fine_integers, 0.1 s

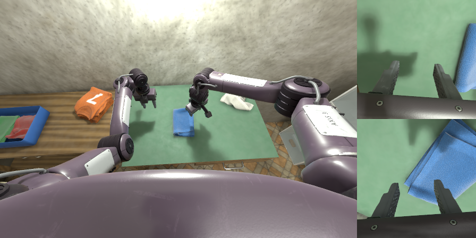R 543 -97 132, 20 -4 -98, -59 79 -16, 52. L 578 168 138, -4 -7 -100, -1 -100 7, 52. Base. Head 0 60. Camera 124 0 779, 50 0 -87, 0 -100 0
54320,-9707,13236,-9519,28004,-1581,5211,57828,16804,13770,30735,-159,-611,5181,0,0,0,-12,10481

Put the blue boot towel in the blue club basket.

52914,-9393,13248,-7311,28417,-1518,5211,57829,16820,13767,30730,-159,-609,5181,-6,-19,4,5,10474
